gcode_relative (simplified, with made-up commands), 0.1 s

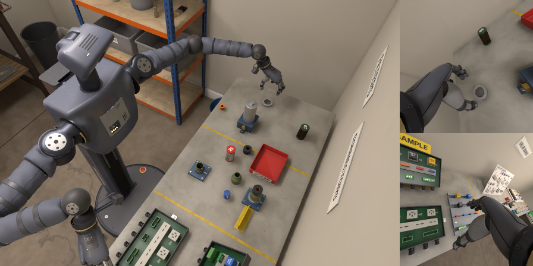R 402 -401 237, 0 0 -100, 77 -64 0, 96, tips 15 -12 123, 21 106 124, 4 106 125, -13 107 122, -28 104 102. L 549 637 110, -1 0 -100, -99 -12 1, 68, tips 15 -5 125, 23 -88 125, 7 -88 125, -10 -40 66, -21 -39 60. Base. Camera 738 -434 1141, -29 51 -81, 87 50 0

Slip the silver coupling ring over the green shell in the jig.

T2 G91 G1 X0.6 Y0.4 Z-14.9 A-0.6 B0.2 C1.2 S68.1
